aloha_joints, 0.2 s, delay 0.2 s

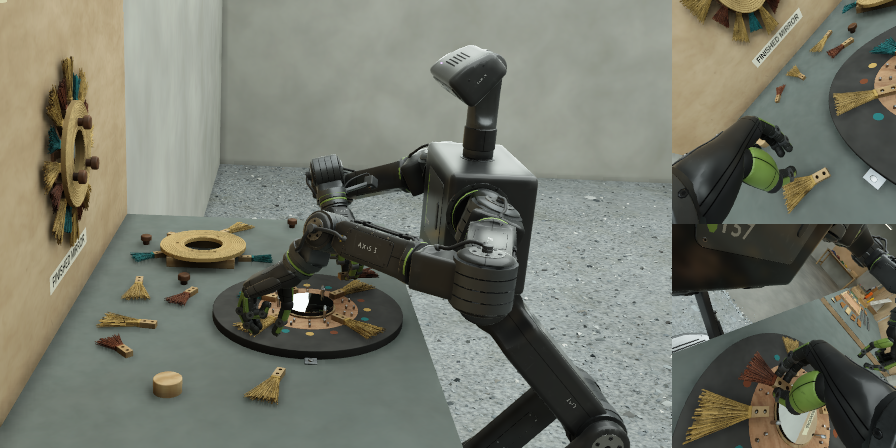R joints 62 37 -59 132 96 -80 -23, 261 -37 930, -1 1 -100, -37 93 1, 11, tips 15 34 124, 24 60 125, 6 60 125, -10 43 56, -22 42 51. L joints 107 78 -105 127 73 -58 37, 429 277 943, 0 0 -100, -95 30 0, 20, tips 15 -30 124, 24 -65 125, 7 -65 125, -10 -40 66, -21 -39 60. Torso joints 365. Base. Camera 422 1627 1580, -7 -95 -31, -100 6 6
[1.871, 1.366, -1.840, 2.210, 1.266, -1.007, 0.643, 0.21, 0.015, -0.030, 0.124, 0.024, -0.065, 0.125, 0.007, -0.065, 0.125, -0.010, -0.040, 0.066, -0.021, -0.039, 0.060, 1.078, 0.652, -1.027, 2.298, 1.683, -1.389, -0.406, 0.11, 0.015, 0.034, 0.124, 0.024, 0.060, 0.125, 0.006, 0.060, 0.125, -0.010, 0.043, 0.056, -0.022, 0.042, 0.051, 0.365, 0.000, 0.000, 0.000]

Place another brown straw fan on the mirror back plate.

[1.871, 1.365, -1.841, 2.210, 1.266, -1.007, 0.643, 0.21, 0.015, -0.029, 0.124, 0.024, -0.065, 0.125, 0.007, -0.065, 0.125, -0.010, -0.040, 0.066, -0.021, -0.039, 0.060, 0.998, 0.672, -1.075, 2.293, 1.602, -1.353, -0.472, 0.00, 0.016, 0.050, 0.119, 0.023, 0.053, 0.122, 0.005, 0.051, 0.122, -0.010, 0.043, 0.056, -0.021, 0.042, 0.050, 0.365, 0.000, 0.000, 0.000]
